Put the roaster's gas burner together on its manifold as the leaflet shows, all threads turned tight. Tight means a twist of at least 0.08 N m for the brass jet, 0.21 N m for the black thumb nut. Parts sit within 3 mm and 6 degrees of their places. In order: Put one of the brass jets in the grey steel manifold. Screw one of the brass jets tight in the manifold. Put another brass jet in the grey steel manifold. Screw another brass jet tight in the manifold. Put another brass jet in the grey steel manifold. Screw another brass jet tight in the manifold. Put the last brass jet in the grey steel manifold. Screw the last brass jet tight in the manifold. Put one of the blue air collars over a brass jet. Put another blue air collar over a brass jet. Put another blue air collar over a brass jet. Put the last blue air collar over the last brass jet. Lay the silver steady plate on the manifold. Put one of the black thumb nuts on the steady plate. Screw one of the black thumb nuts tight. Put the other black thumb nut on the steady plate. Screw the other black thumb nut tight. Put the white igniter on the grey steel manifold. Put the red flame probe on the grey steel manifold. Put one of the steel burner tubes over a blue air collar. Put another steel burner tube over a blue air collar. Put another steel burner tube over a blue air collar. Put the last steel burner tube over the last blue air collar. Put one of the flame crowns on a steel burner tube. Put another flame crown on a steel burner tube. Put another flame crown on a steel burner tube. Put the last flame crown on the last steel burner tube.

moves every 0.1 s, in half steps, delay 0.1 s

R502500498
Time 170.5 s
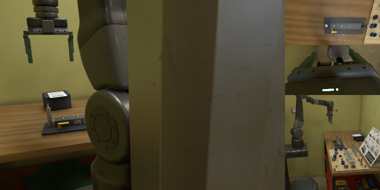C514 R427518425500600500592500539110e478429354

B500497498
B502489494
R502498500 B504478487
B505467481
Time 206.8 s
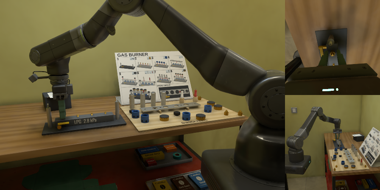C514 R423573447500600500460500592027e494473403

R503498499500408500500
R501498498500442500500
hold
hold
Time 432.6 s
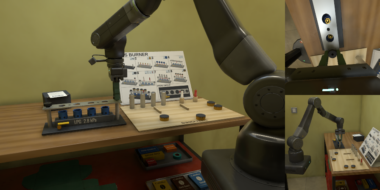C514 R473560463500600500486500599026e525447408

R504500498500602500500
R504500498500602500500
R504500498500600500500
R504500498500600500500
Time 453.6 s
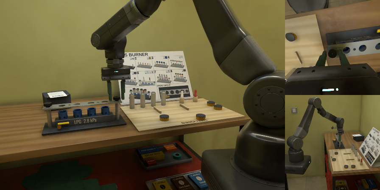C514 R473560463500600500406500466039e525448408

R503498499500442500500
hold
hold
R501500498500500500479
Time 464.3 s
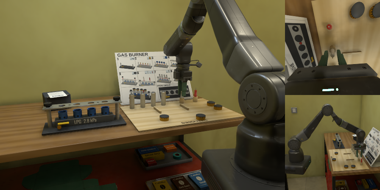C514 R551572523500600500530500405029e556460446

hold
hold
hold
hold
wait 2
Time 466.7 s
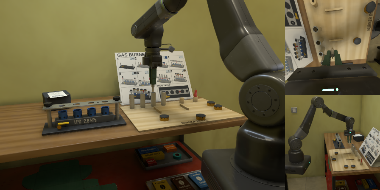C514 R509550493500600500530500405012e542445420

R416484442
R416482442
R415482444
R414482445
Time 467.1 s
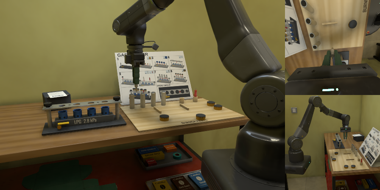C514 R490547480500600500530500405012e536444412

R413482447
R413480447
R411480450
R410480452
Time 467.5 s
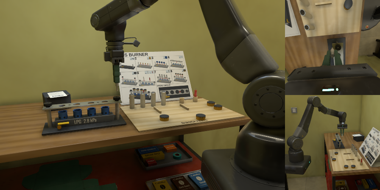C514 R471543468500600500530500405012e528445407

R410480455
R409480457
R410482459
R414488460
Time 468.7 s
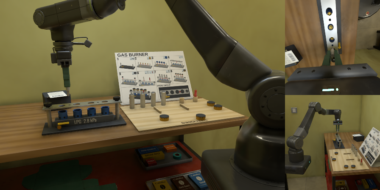C514 R429544449500600500530500405012e505460401

hold
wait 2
R504498500
hold
hold
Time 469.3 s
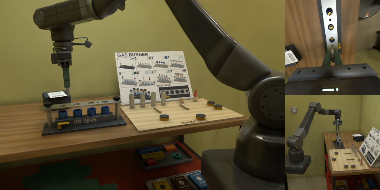C514 R429544449500600500531500405012e505460401

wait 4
R504516498
R501532498
R501538498
R501534498
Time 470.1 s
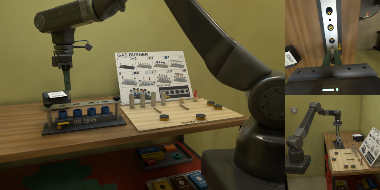C514 R429547449500600500531500405012e504461401

R501526498
R501520498
R503518499
R503518499
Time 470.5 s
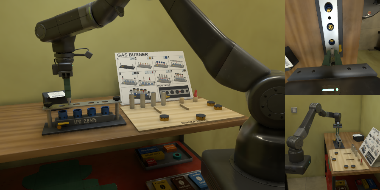C514 R429554449500600500531500405012e502463402

R503516499
R501512498
R501506498
hold
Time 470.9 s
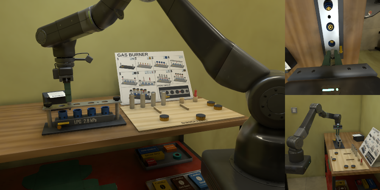C514 R429558449500600500531500405012e501464402

hold
R503500499500500500511
hold
hold
hold
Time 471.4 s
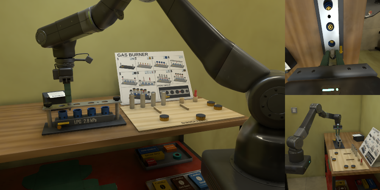C514 R429558449500600500531500405023e501464402

hold
hold
R509480501
R518466505
R542464512
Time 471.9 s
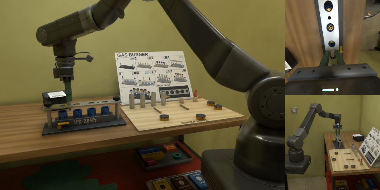C514 R430555450500600500531500405023e502463402

R566472523500500500503
R587480531
R599490534
R603496539
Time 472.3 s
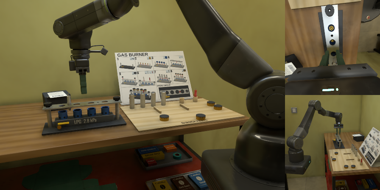C514 R446551455500600500531500405023e511455403

R604498542
R601498545
R600498547
R600498552
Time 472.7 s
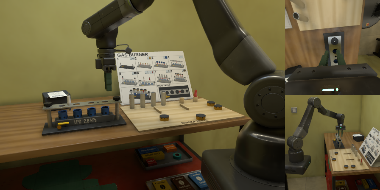C514 R468550465500600500531500405026e524448406

R599498553
R596498554
R596498554
R596498554
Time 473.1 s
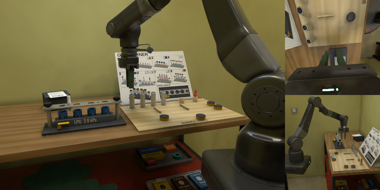C514 R489550477500600500531500405026e534444411

R595498556
R594498557
R596498558
R596498558
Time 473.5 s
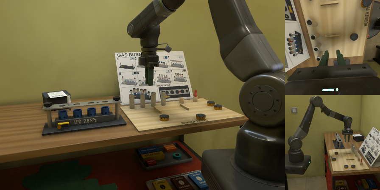C514 R512550492500600500531500405026e544444419

R594498557
R594500557
R594500557
R594498557
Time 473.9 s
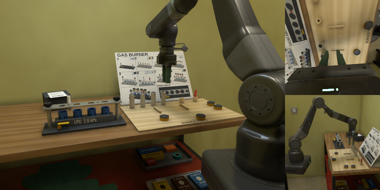C514 R531551503500600500531500405026e550445425

R594498557
R594498557
R594500557
R589504554
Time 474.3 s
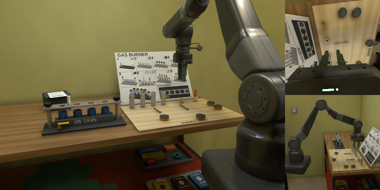C514 R551550516500600500531500405026e557448433

R581510551
R566520542
R552528530
R530532517
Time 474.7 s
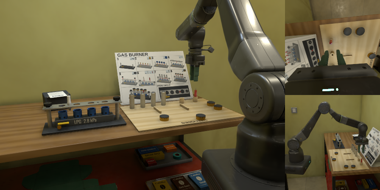C514 R567554527500600500531500405026e564454442

R513528506
R503516499
hold
hold
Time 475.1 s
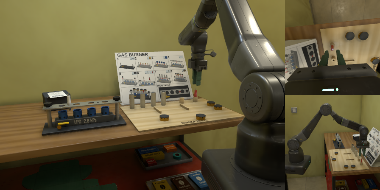C514 R570559529500600500531500405026e566458446

hold
hold
R498498499
R497498498
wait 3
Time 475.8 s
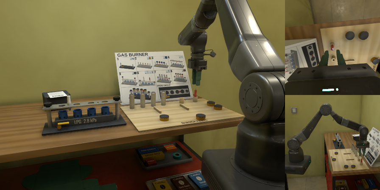C514 R570559529500600500531500405026e566458446

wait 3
R501516498
R500534500
R500542500
R498542499502502501500
R499536497
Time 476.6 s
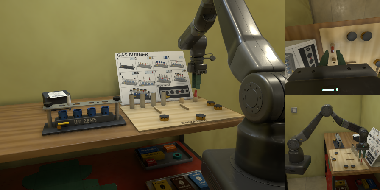C514 R570565529500600500531500405026e565460449

R501526498500500500500
R501512498
hold
hold
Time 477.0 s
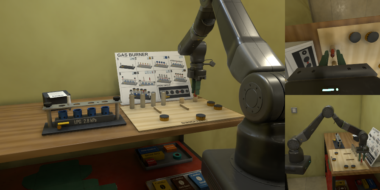C514 R570571529500600500530500405026e565462451

R501498498500500500474
hold
hold
hold
hold
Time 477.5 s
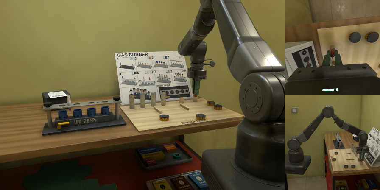C514 R570571529500600500530500405012e565462451

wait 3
R499480497
R499460497
R499448497
R499450497
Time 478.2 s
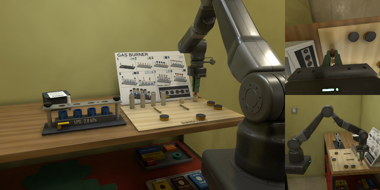C514 R570567529500600500530500405012e565461449

R488458492
R473466483
R449472468
R432474454
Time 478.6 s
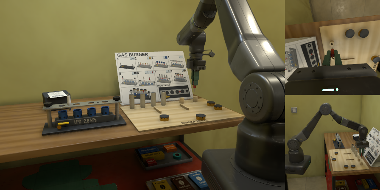C514 R566557526500600500530500405012e563455443

R418478446
R412480444
R412480444
R412480444
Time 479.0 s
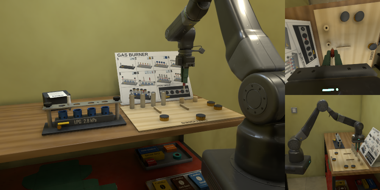C514 R550553516500600500530500405012e557450435

R412482441
R412482441
R411480443
R412480444
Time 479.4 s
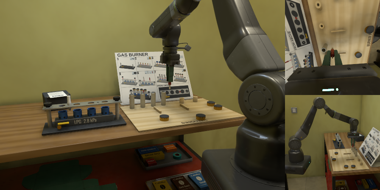C514 R530550504500600500530500405012e550445426

R413482443
R412482441
R411482443
R412480444
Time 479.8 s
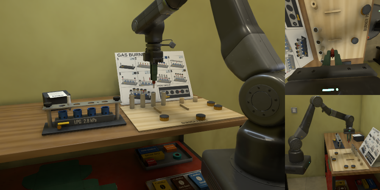C514 R510546492500600500530500405012e544443417

R413480443
R413480443
R412480444
R412480444
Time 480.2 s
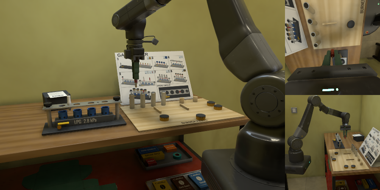C514 R490542479500600500530500405012e537442411

R413482443
R415484444
R418488446
R423496449
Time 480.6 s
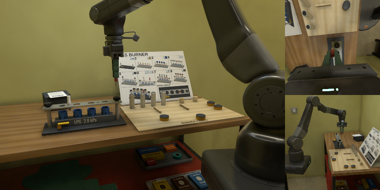C514 R470538467500600500530500405012e530444405

R439508459
R457522470
R476526485
R492524495
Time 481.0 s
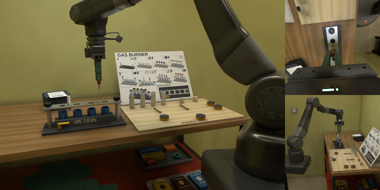C514 R455541458500600500530500405012e521448403

R499514497
hold
hold
R503498499
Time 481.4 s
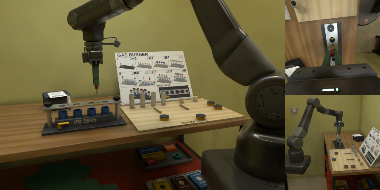C514 R455544457500600500530500405012e520448403

hold
hold
R503498499
R504498500
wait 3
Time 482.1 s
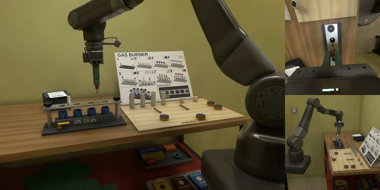C514 R455544458500600500530500405012e521448403

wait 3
R502516497
R502532497
R502538497
R501534498
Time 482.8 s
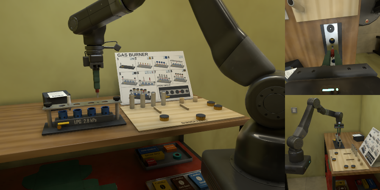C514 R455548457500600500530500405012e519449403

R501526498
R503520499
R504518498
R501518498
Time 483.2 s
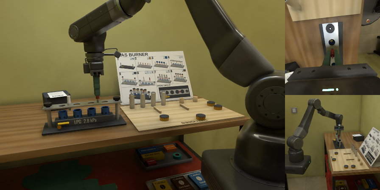C514 R455554457500600500530500405012e517451405

R501516498
R503512499
hold
R501500498
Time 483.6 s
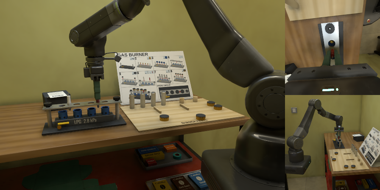C514 R455558457500600500530500405012e516452405

hold
hold
R503500499500500500511
hold
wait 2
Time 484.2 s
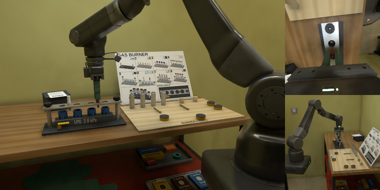C514 R455558457500600500530500405023e516452405

R501498498
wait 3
R506482502
R514466504500500500505
R533464511
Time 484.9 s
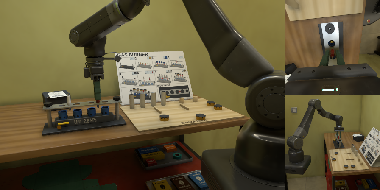C514 R455557458500600500530500405023e517452405

R552472519500500500511
R572482529
R587494539500500500505
R589500550
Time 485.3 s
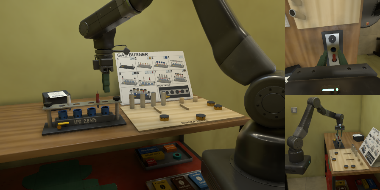C514 R466551462500600500530500405034e524447405

R587498557
R583500563
R581500566
R580500568
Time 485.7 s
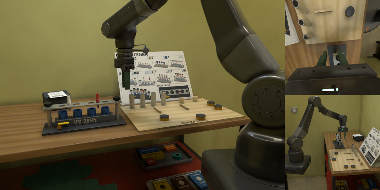C514 R487551476500600500530500405036e534445413

R576498570
R575498572
R575500572
R575500572
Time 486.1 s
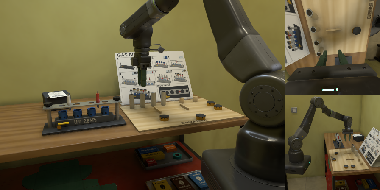C514 R501551490500600500530500405036e539446419

R574500571
R570506566
R564512560502498501500
R553522548
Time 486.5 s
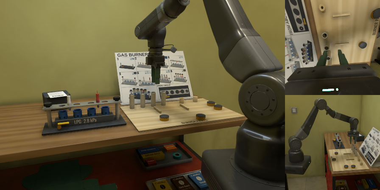C514 R517552506500600500530500405036e544449429

R539530536
R520532520
R507526507
R503514499
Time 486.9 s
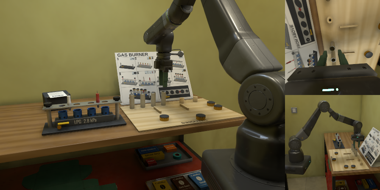C514 R525558515499600500531500405036e546454436

R503502499
hold
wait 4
R500498496
hold
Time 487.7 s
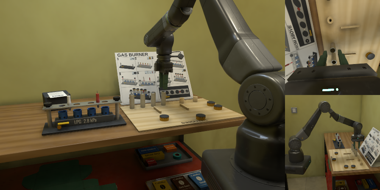C514 R526560515499600500531500405036e546455437

hold
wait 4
R501518498
R503538499
R503542499
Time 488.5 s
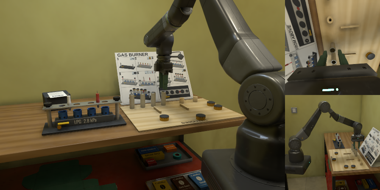C514 R526562514499600500531500405036e545455437

R501532498
R501516498
hold
hold
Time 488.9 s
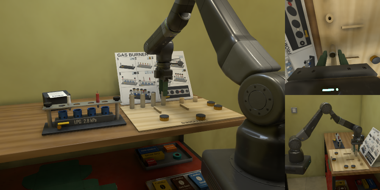C514 R526569515499600500531500405036e544458440

R502498497500502500464
hold
R501498498500500500500
hold
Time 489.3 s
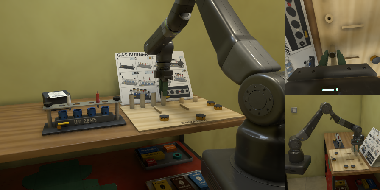C514 R526569514500600500530500405023e544458440

hold
hold
R501480498
R501460498
R501446498
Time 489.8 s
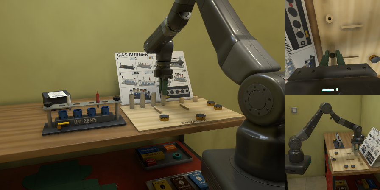C514 R526566515500600500530500405023e544457439

R501444498
R501444498
R496444495
R482450484
